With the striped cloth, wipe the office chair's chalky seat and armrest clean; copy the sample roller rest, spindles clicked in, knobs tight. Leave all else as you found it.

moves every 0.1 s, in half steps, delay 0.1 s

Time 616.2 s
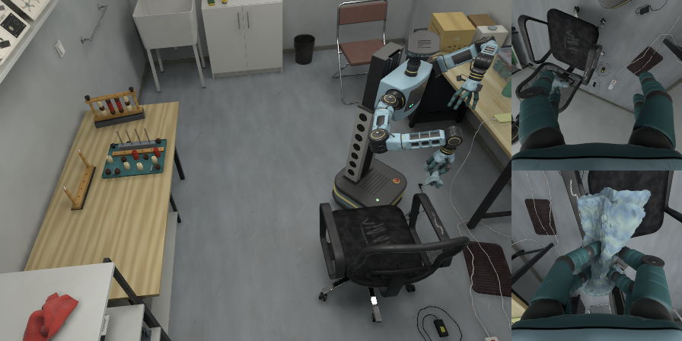C547 R695817534500600500401500513006t521502629i519525630m481516628r481492626e627788559 L738779606479594473589529534112t519566631i519434631m481434631r481566631e787745685

R500500500500500500500
R504500500
hold
hold
hold
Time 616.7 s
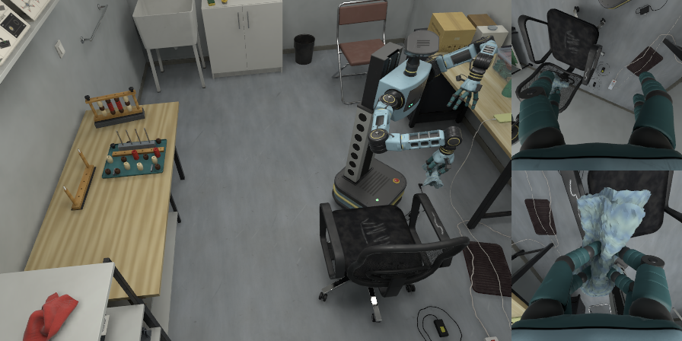C547 R695817533500600500401500513006t521502629i519525630m481516628r481492626e627788559 L738779606479594473589529534112t519566631i519434631m481434631r481566631e786745685

hold
hold
hold
R500502502 L500502504
R500510504e502512500 L500510504e500512498
R500522504e502526500 L500524504e500526498
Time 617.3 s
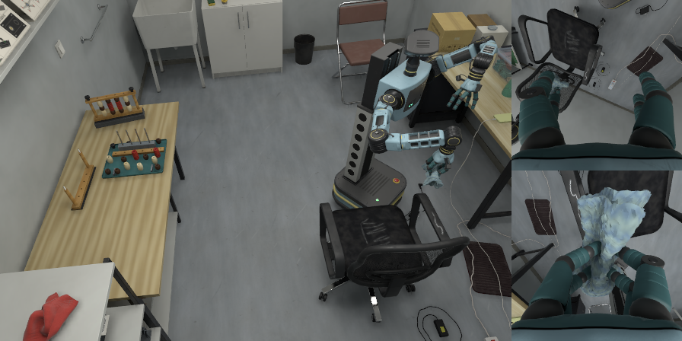C547 R694818533500600500401500513006t521502629i519525630m481516628r481492626e627788559 L737779606480594473589529534112t519566631i519434631m481434631r481566631e787746685

R500536504e502540498 L500538502e500540498
R500548502e502548500 L500550502e500548498
R500558502e500552500 L500560502e502554498
R500556502e500552500 L500558504e502554500
R500554504e500552500 L502554504e502554500
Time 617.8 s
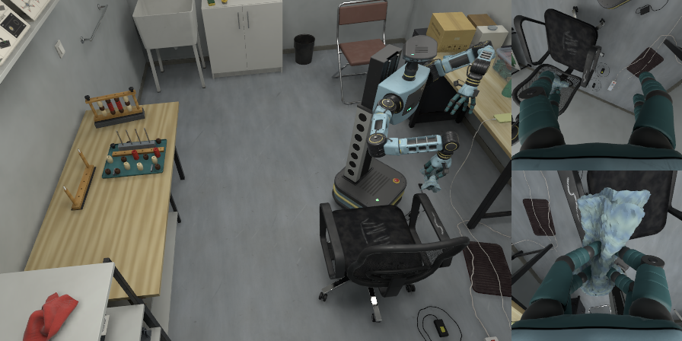C547 R694828533500600500401500513006t521502629i519525630m481516628r481492626e627798559 L737789606480594473589529534112t519566631i519434631m481434631r481566631e787756685

R500550504e502552500 L500550504e500552498
R500548502e502552498 L500548504e500552498
R500548502e502552498 L500548502e500552498
R500548502e502552498 L500550502e500552498
R500550504e502550498 L500552502e500552498
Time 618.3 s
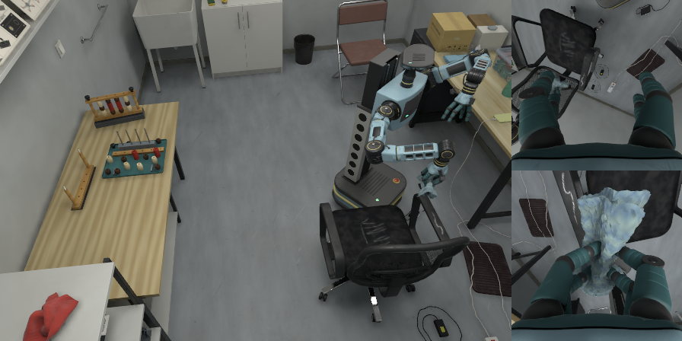C547 R694839533500600500401500513006t521502629i519525630m481516628r481492626e627810559 L737801606480594473589529534112t519566631i519434631m481434631r481566631e787767685

R502546502e502550498 L500548504e500550498
R500546502e502548498 L500546504e500550500
R500548502e502550498 L500548504e500550500
R500548504e502552500 L500548502e500552498
R500546504e502552498 L500548502e500552498
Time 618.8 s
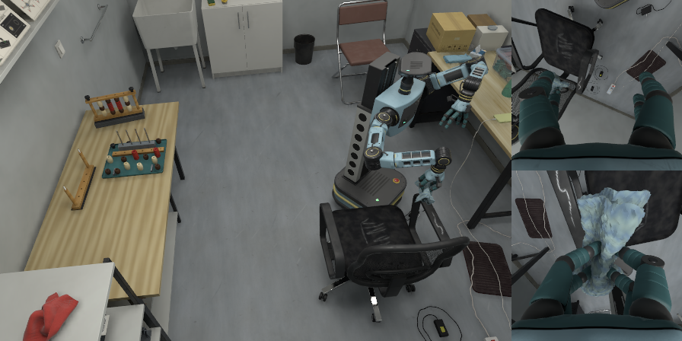C547 R694850533500600500401500513006t521502629i519525630m481516628r481492626e627821559 L737812606480594473589529534112t519566631i519434631m481434631r481566631e787778685

R500548502e502552498 L500550502e500552498
R500550502e502550498 L502550504e500552500
R500546502e504550498 L502546504e498550500
R500534502e506546498 L500534504e496546498
R500518502e506532498 L500520502
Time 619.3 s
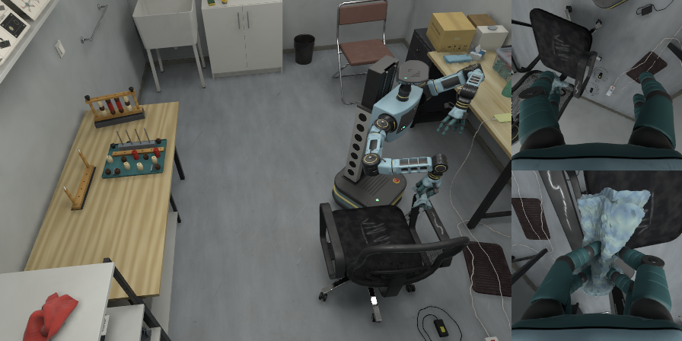C547 R694861533500600500401500513006t521502629i519525630m481516628r481492626e627832559 L738823606480594473589529534112t519566631i519434631m481434631r481566631e787790685

hold
R500502504
L500502504
hold
hold
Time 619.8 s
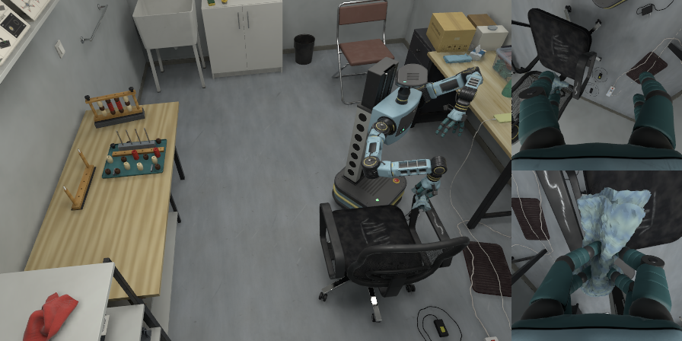C547 R694863534500600500401500513006t521502629i519525630m481516628r481492626e627834559 L737824606480594473589529534112t519566631i519434631m481434631r481566631e787791685

hold
R514510499494494498500
R530522496488488495500
R547536492480480494500
R557546489475476492500
R559556489473474492500
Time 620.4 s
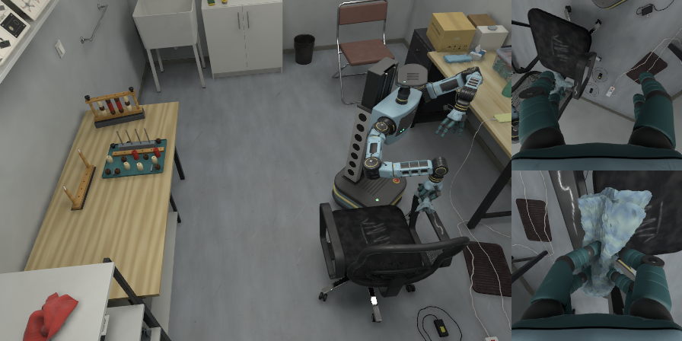C547 R701869532503600491400503504006t521502629i519525630m481516628r481492626e629835558 L737824606480594473589529534112t519566631i519434631m481434631r481566631e787791685

R553562490475476490500
R537568495483482493500
R520570500
R508560503
R502544502
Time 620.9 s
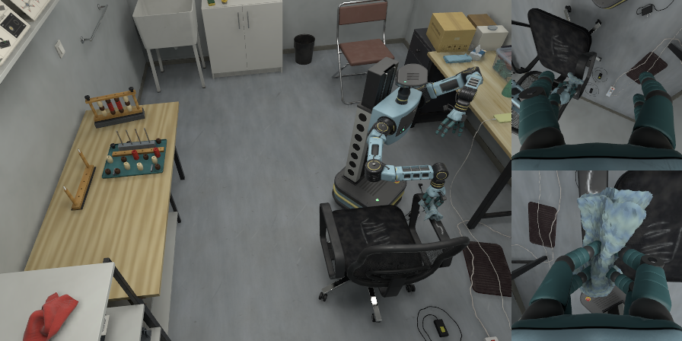C547 R709883530508598480401507492006t521502629i519524630m481515628r481492626e630840558 L737824606480594473589529534112t519566631i519434631m481434631r481566631e787791685

R500528502
R500518502
hold
hold
R500502502
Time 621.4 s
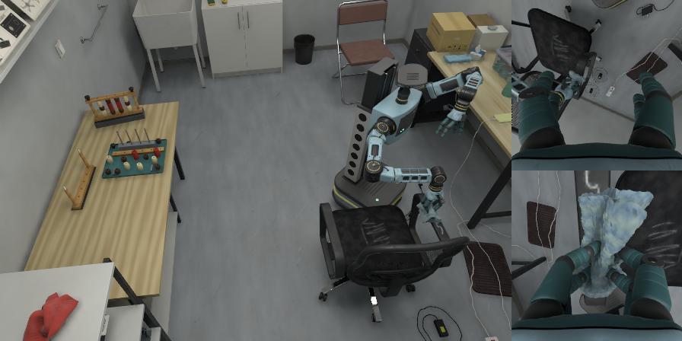C547 R709887530509597480401508492006t521502629i519524630m481515628r481492626e630841558 L737824606480594473589529534112t519566631i519434631m481434631r481566631e787791685

hold
hold
R500502502
hold
R500504502
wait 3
R512502497
R537502487
R532504481
R498504480
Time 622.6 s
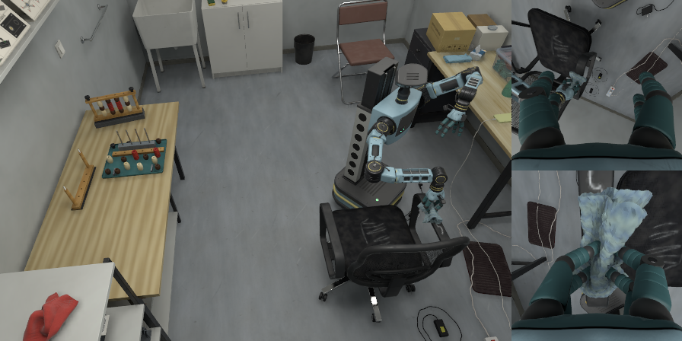C547 R712887528509598480401507492006t521502629i519524630m481515628r481492626e634842557 L737824606480594473590529534112t519566631i519434631m481434631r481566631e787791685

R459502481
R436502479
R453502480
R501502484
R543500487r500521488
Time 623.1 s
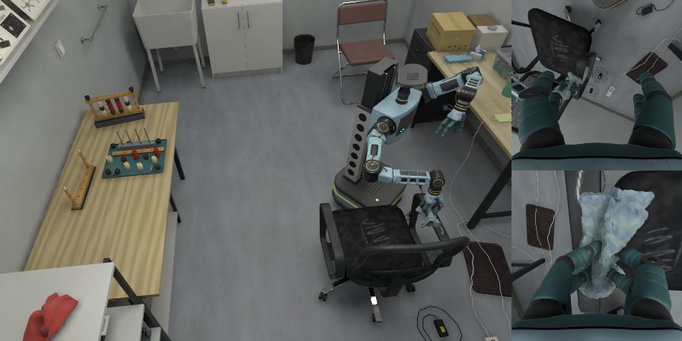C547 R705888524509598480401508492006t521502629i519524630m481515628r481492626e629841559 L737824606480594473590529534112t519566631i519434631m481434631r481566631e787791685

R567500491
R547502490
R501504486
R459502483
R435502481
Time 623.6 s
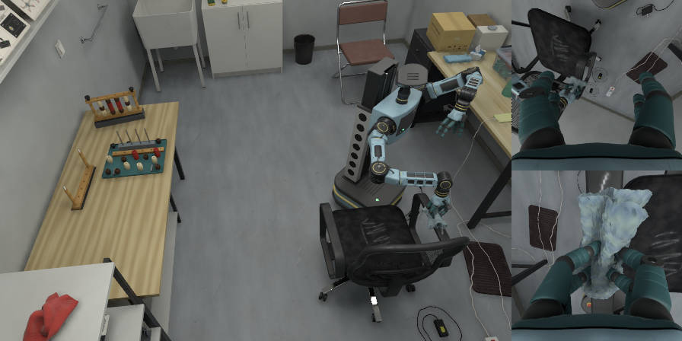C547 R712888521509598480401507492006t521502629i519524630m481515628r481491626e635842557 L738825606480594473589529534112t519566631i519434631m481434631r481566631e787791685

R453504480
R499504484
R543502489
R567500491
R547502490
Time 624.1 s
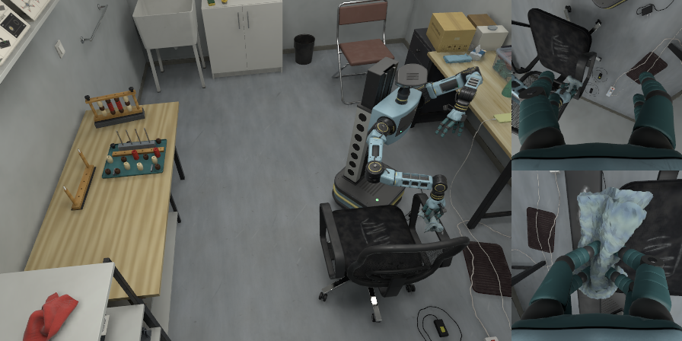C547 R710888517509598480401508492006t521502629i519524630m481515628r481492626e636842557 L737824606480594473590529534112t519566631i519434631m481434631r481566631e787791685

R501504486
R459504483
R436504479
R453504480
R499502484
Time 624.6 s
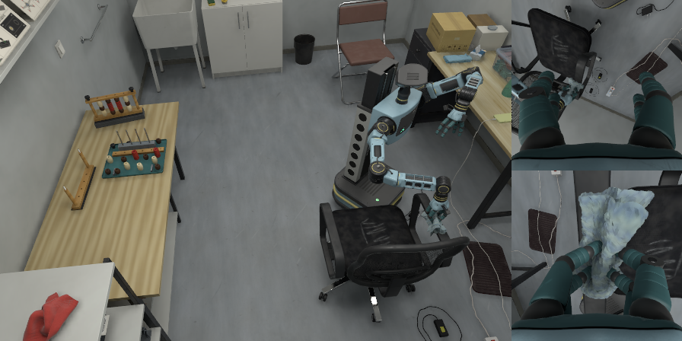C547 R707888513509598480401508492006t521502629i519524630m481515628r481492626e633842558 L737824606480594473589529534112t519566631i519434631m481434631r481566631e787791685

R543502487
R567500489r500521487
R547504490
R501506486
R457504482
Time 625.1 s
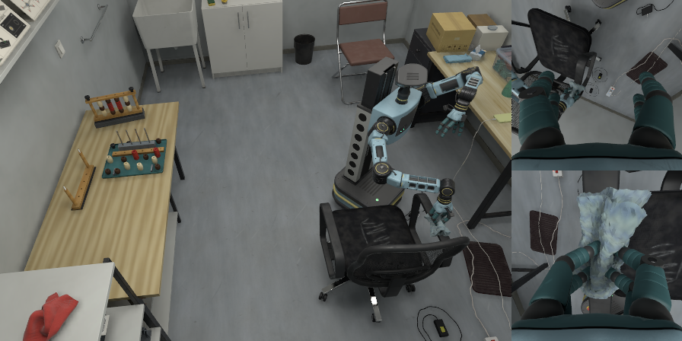C547 R714888510509598480401507492006t521502629i519524630m481515628r481492626e642843556 L738824606480594473589529534112t519566631i519434631m481434631r481566631e787791685

R436504479
R441504483
R463502491
hold
hold
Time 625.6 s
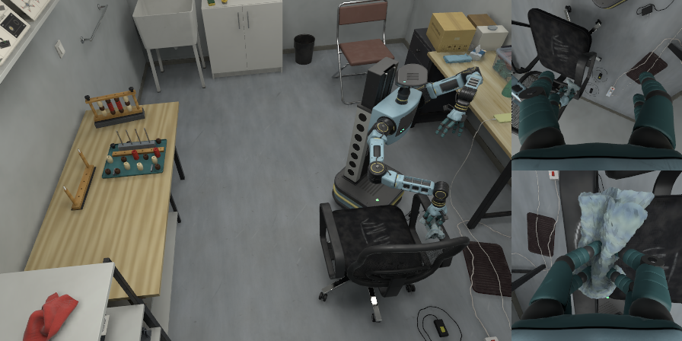C547 R705889507509598480401508492006t521502629i519524630m481515628r481492626e634842557 L737824606480594473589529534112t519566631i519434631m481434631r481566631e787791685

hold
R500500502
hold
R504500500
R524500498
R547502494498498500500
R565502491
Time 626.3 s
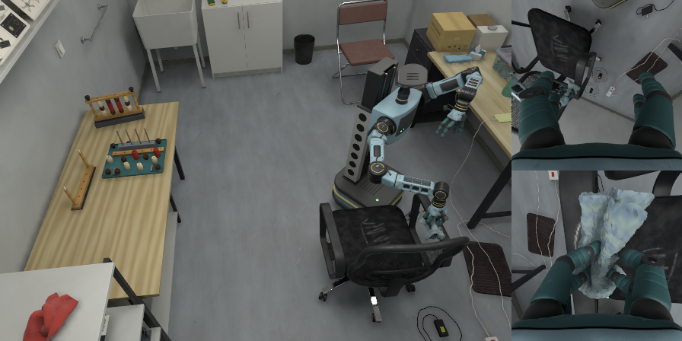C547 R708889506509598480401508492006t521502629i519524630m481515628r481492626e638842557 L737824606480594473590529534112t519566631i519434631m481434631r481566631e787791685

R565504491
R527506488498500500500
R479506484
R445506479
R438504479
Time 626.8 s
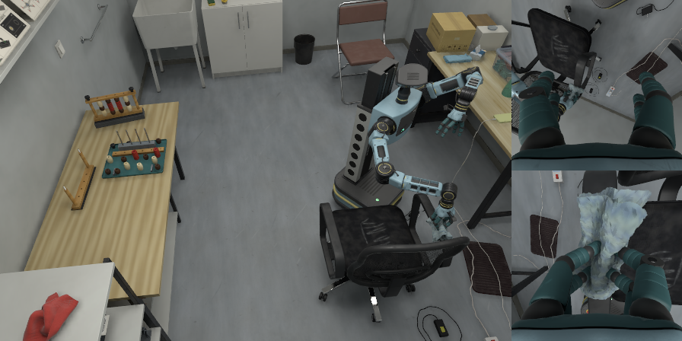C547 R711888503509597479401507492006t521502629i519524630m481515628r481492626e642842556 L738825606479594473589529534112t519566631i519434631m481434631r481566631e787791685

R475504482
R523502486
R557500491
R563502491
R525506488
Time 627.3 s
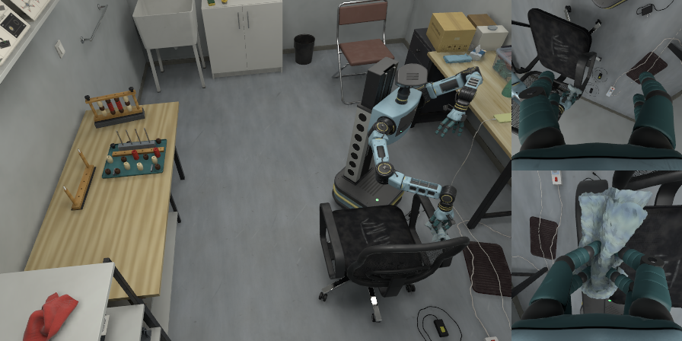C547 R714888500509598480401507492006t521502629i519524630m481515628r481492626e647842555 L737824606480594473590529534112t519566631i519434631m481434631r481566631e787791685

R479506484
R445504479
R440504479
R475504482
R523502486
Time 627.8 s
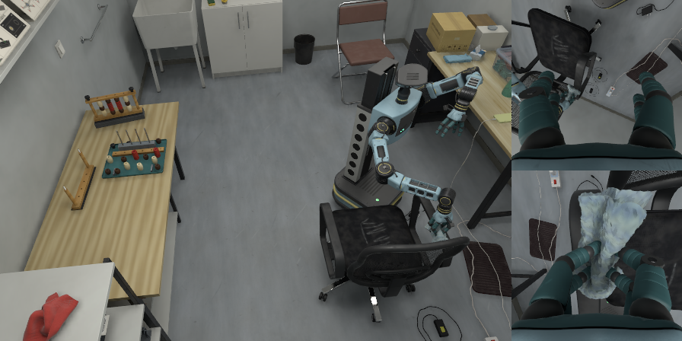C547 R708889495509597480401508492006t521502629i519524630m481515628r481492626e644842556 L737824606480594473590529534112t519566631i519434631m481434631r481566631e787791685

R557500489
R563502491
R525506488
R479504484
R445504479
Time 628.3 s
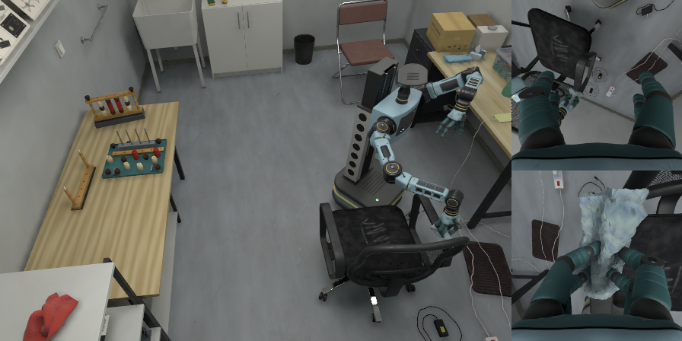C547 R714888493509598480401507492006t521502629i519524630m481515628r481492626e653841555 L738824606480594473589529534112t519566631i519434631m481434631r481566631e787791685

R440504479
R475504482
R523502488
R557500491
R563502491
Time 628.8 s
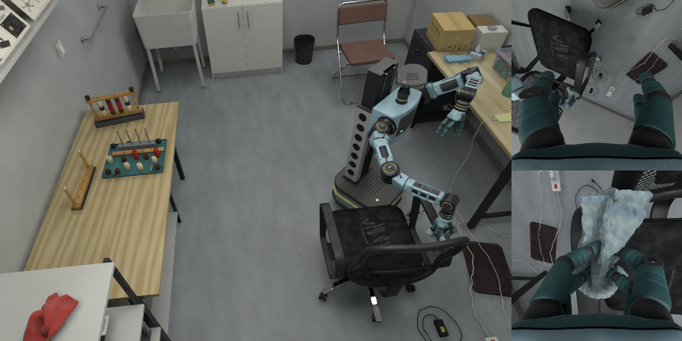C547 R712888489509597480401508492006t521502629i519524630m481515628r481492626e654841555 L737824606480594473590529534112t519566631i519434631m481434631r481566631e787791685

R527506488
R479506482
R445504479
R438504477
R476504478
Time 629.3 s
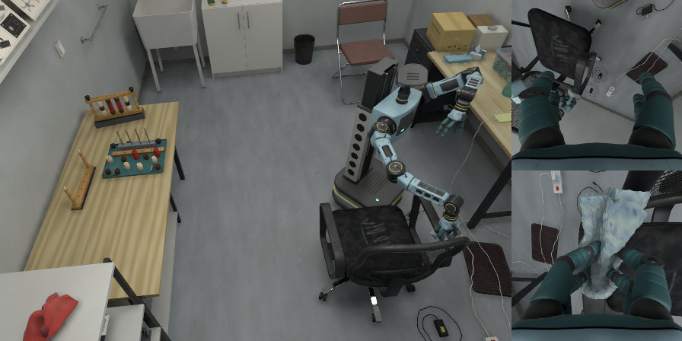C547 R709888485509597480401508492006t521502629i519524630m481515628r481492626e656840555 L737824606480594473589529534112t519566631i519434631m481434631r481566631e787791685

R520502478
R533500485
R523500494
hold
hold
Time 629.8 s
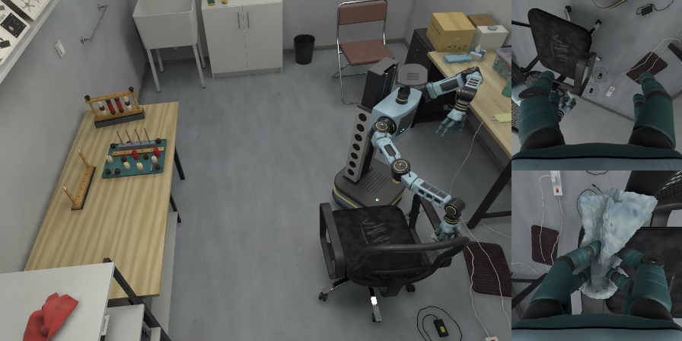C547 R712888482509598480401507492006t521502629i519524630m481515628r481492626e664838556 L737824606480594473589529534112t519566631i519434631m481434631r481566631e787791685

hold
R502478502
R498450504
R479428512502500500500
R452422524506500502500
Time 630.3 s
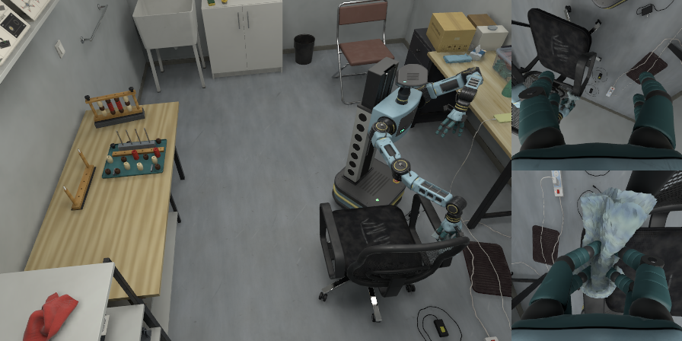C547 R711882482509598480401507492006t521502629i519524630m481515628r481492626e662836556 L738825606479594473589529534112t519566631i519434631m481434631r481566631e787791685

R421442538512502505500
R398470548515502507500
R387490553517504507500
R383500555519504508500
R385516553521504508500
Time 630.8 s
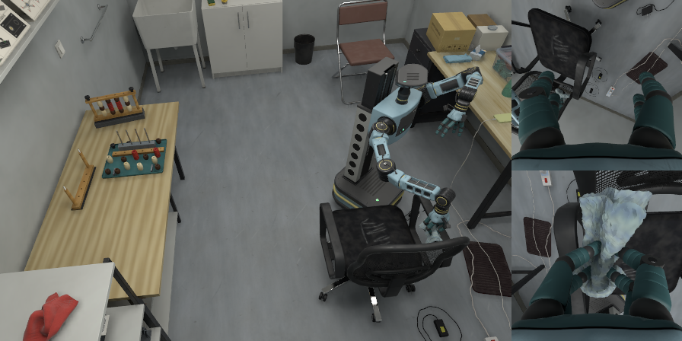C547 R691875491504599489400504495006t521502629i519524630m481515628r481492626e640836556 L737824606479594473589529534112t519566631i519434631m481434631r481566631e787791685

R394538549521502508500
R419570537517502507500
R446596526i500464482
R473614516
R487622509
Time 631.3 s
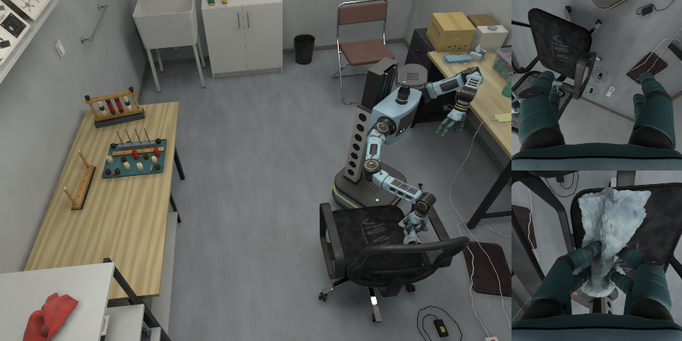C547 R674891499500600499400500497006t521502629i519525630m481516628r481492626e627840559 L737824606480594473589529534112t519566631i519434631m481434631r481566631e787791685

R496624504
R498624502
R500626502
R500624502
R500618502
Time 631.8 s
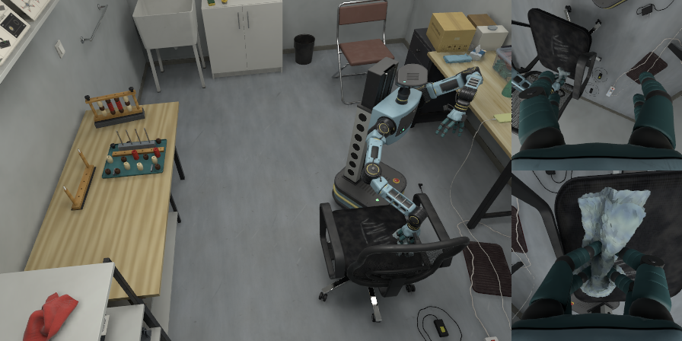C547 R674919499500600500400500497006t521502629i519525630m481516628r481492626e630848560 L737824606480594473589529534112t519566631i519434631m481434631r481566631e787791685

R500606502
R500580502
R500554500
R500532500
R500520500
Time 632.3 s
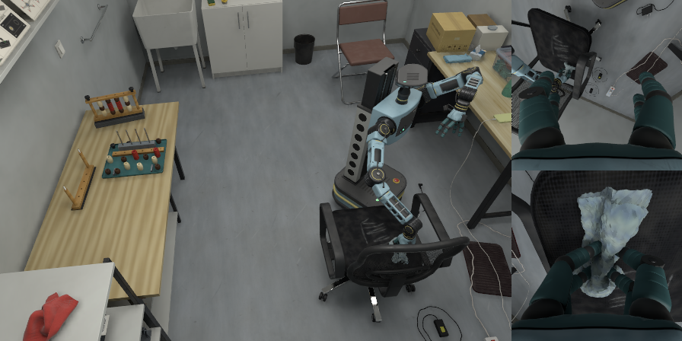C547 R674937499500600500400500497006t521502629i519525630m481516628r481492626e636855560 L737824606480594473589529534112t519566631i519434631m481434631r481566631e787791685

R500510502
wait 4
R500500502
R500502502
hold
hold
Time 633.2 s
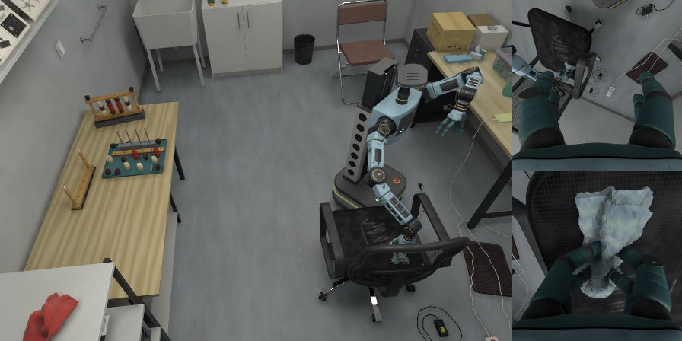C547 R674938498500600499400500497006t521502629i519525630m481515628r481492626e636856560 L737824606480594473589529534112t519566631i519434631m481434631r481566631e787791685

hold
R500502522
R499502558
R497502590
R495502608
R495502614
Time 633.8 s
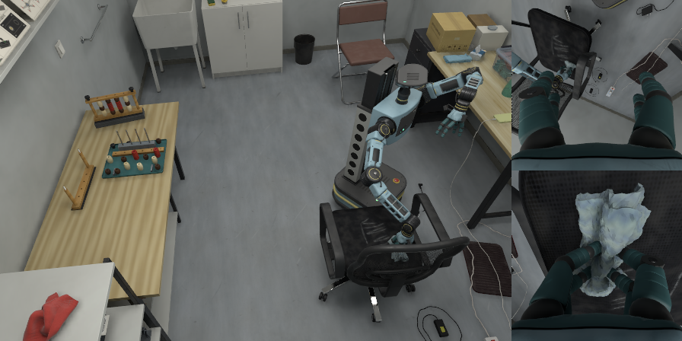C547 R674938508500600498400500497006t521502629i519525630m481516628r481492626e625853563 L737824606480594473589529534112t519566631i519434631m481434631r481566631e787791685

R497502616
R497504616
R497504616
R497504616
R497504616
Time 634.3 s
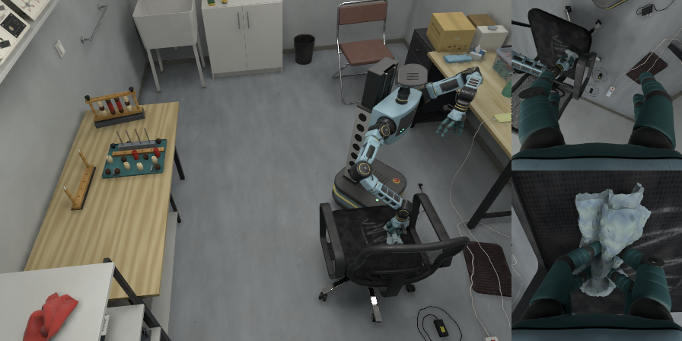C547 R673939532500600498400500497006t521502629i519525630m481516628r481492626e614846567 L737824606480594473589529534112t519566631i519434631m481434631r481566631e787791685

R497504616
R495504616
R486504597
R471504560
R465504507
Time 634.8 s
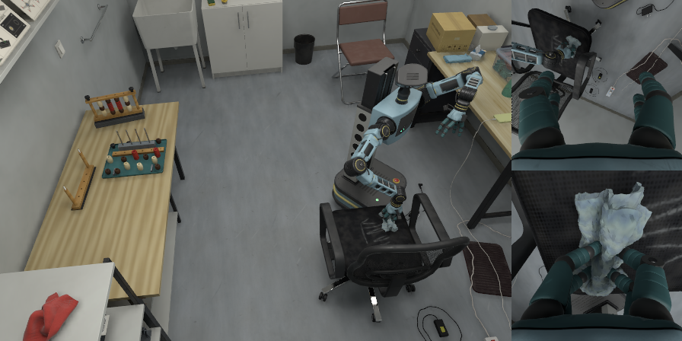C547 R671939555500600498400500497006t521502629i519525630m481515628r481492626e608842570 L737824606480594473589529534112t519566631i519434631m481434631r481566631e787791685

R476504452
R489502411
R499502390500500500500r500521488
R502500384
R503500384
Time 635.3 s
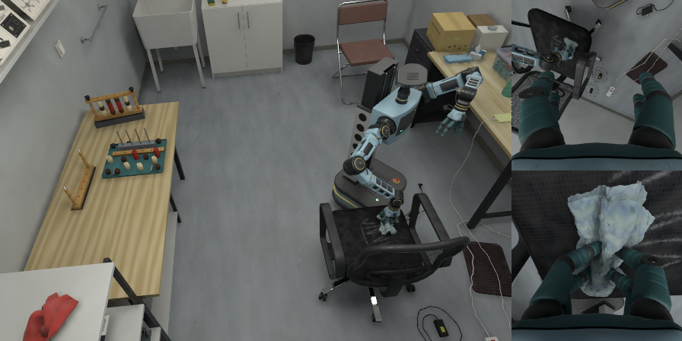C547 R668939542500600500400500497006t520502629i519525630m481515628r481492626e610843569 L737824606480594473589529534112t519566631i519434631m481434631r481566631e787791685

R503500384
R503500384
R503500384
R503500386
R503500386
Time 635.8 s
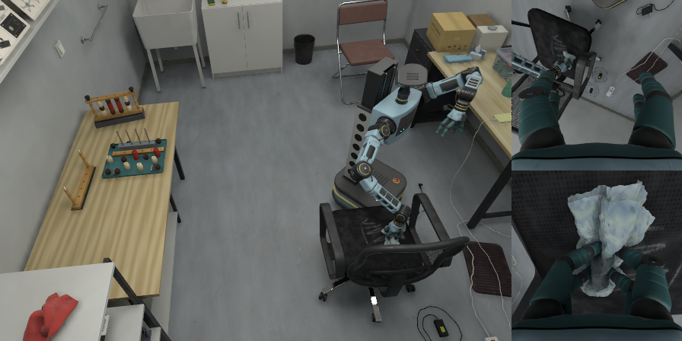C547 R669939516500600500400500497006t520502629i519525630m481516628r481492626e621851564 L737824606480594473589529534112t519566631i519434631m481434631r481566631e787791685

R503500384
R494500403
R475500438
R467500491
R472502548
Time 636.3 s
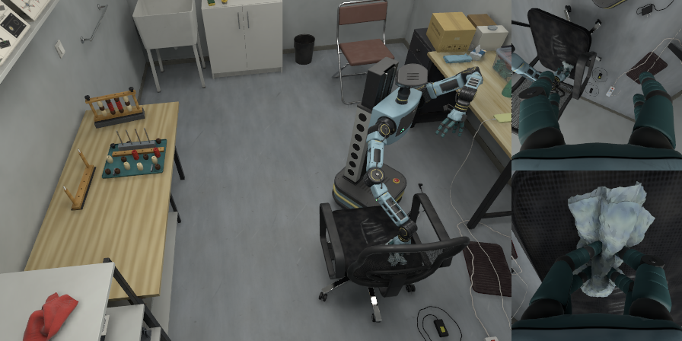C547 R667939496500600500400500497006t520502629i519525630m481515628r481492626e634856561 L738825606480594473589529534112t519566631i519434631m481434631r481566631e787791685

R483502591
R491502616
R496504624
R496504626
R496504626
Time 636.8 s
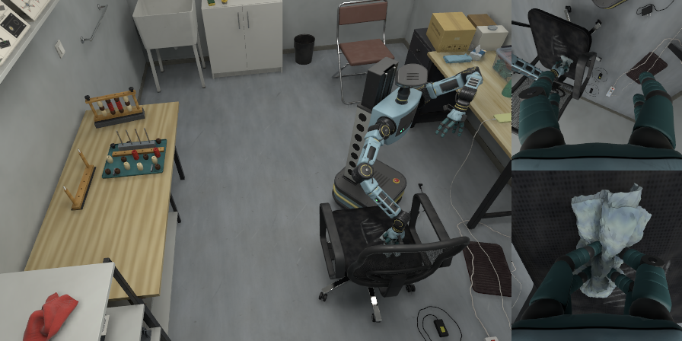C547 R664939516500600497400500497006t521502629i519525630m481516628r481492626e615848566 L737824606480594473589529534112t519566631i519434631m481434631r481566631e787791685

R496504624
R497504604
R499504566
hold
R499504512
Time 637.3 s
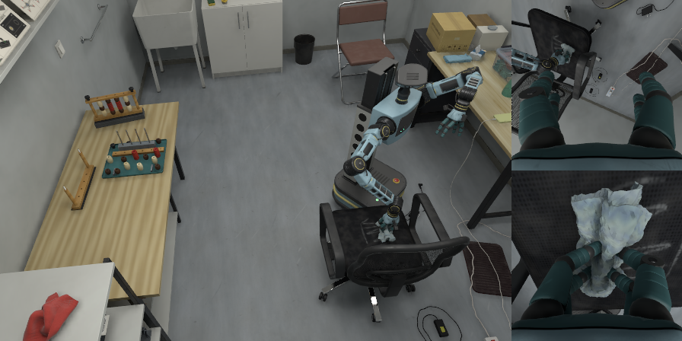C547 R664939536500600498400500497006t521502629i519525630m481515628r481492626e609842570 L737824606480594473589529534112t519566631i519434631m481434631r481566631e787791685

hold
hold
R498504528
R494502568506500500500
R492502604
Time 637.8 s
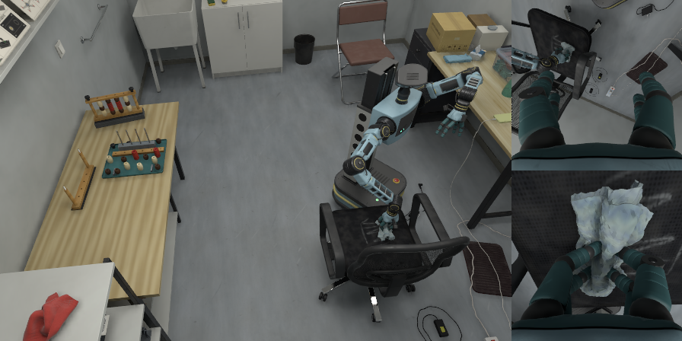C547 R663939540500600499400500497006t521502629i519525630m481515628r481492626e608840571 L737825606480594473589529534112t519566631i519434631m481434631r481566631e787791685

R492502620
R486502603
R471502564
R465502507
R476504450
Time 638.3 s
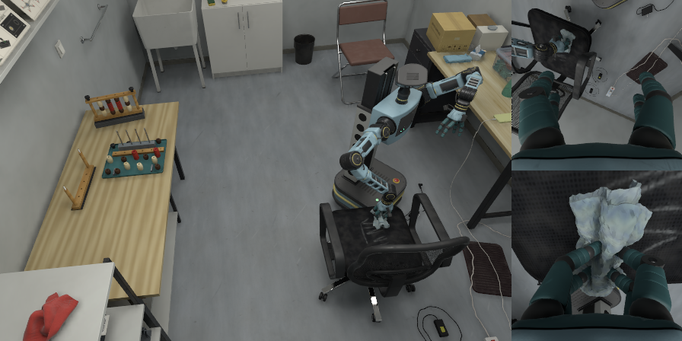C547 R659939557500600500400500497006t521502629i519525630m481515628r481492626e603834574 L737824606480594473589529534112t519566631i519434631m481434631r481566631e787791685

R490504407
R499504386
R502504378
R504504376
R504504378
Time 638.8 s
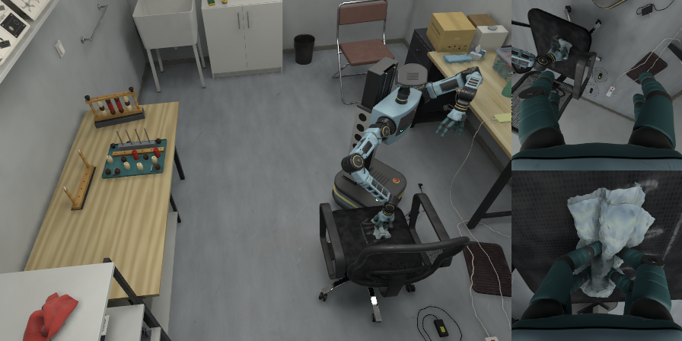C547 R658939534500600502400500497006t520502629i519525630m481515628r481492626e608841570 L737824606480594473589529534112t519566631i519434631m481434631r481566631e787791685

R504502376
R504504378
R502504378
R502504378
R504504378
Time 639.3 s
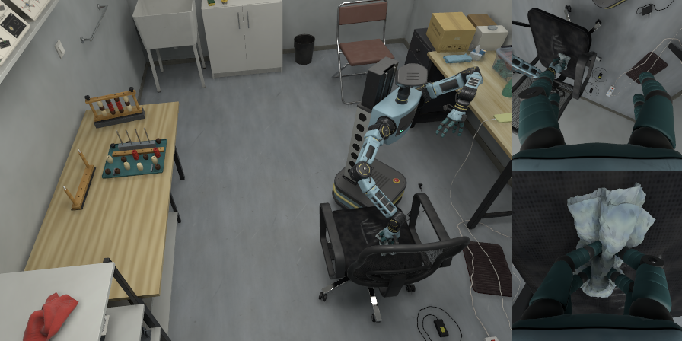C547 R659939508500600502400500497006t520502629i519525630m481515628r481492626e621852565 L737824606480594473589529534112t519566631i519434631m481434631r481566631e787791685

R494504403
R475504444
R466502495
R472502548
R483502587
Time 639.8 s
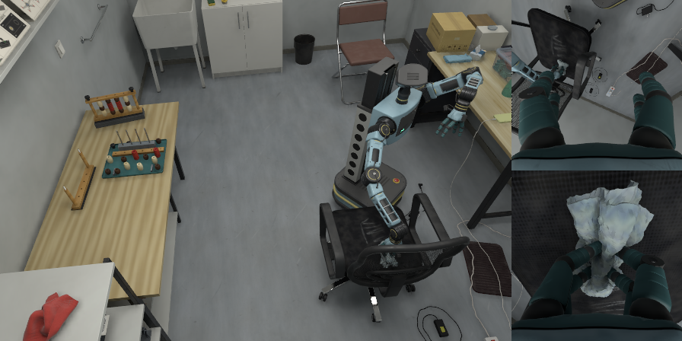C547 R655939498500600501400500497006t520502629i519525630m481515628r481492626e627855563 L738825606480594473589529534112t519566631i519434631m481434631r481566631e787791685

R491502612
R494500618
R496500620
R496502618
R496502618
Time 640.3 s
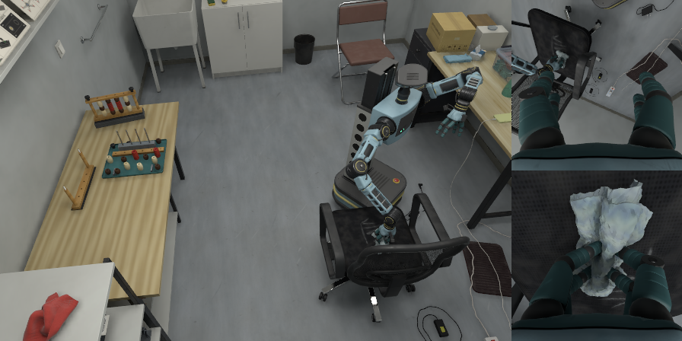C547 R654939521499600499400499497006t520502629i519525630m481516628r481492626e610843569 L737824606480594473589529534112t519566631i519434631m481434631r481566631e787791685

R496502618
R496500618
R498502618
R498502618
R496502618
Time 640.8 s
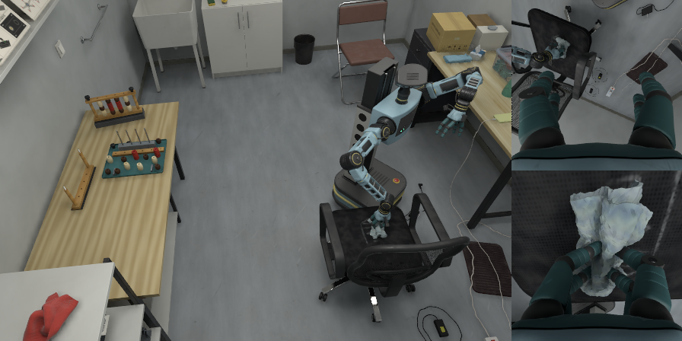C547 R653939546500600499400500497006t520502629i519525630m481516628r481492626e603833574 L737824606480594473589529534112t519566631i519434631m481434631r481566631e787791685

R497500616
R488502597
R473502560
R467502507
R476502452
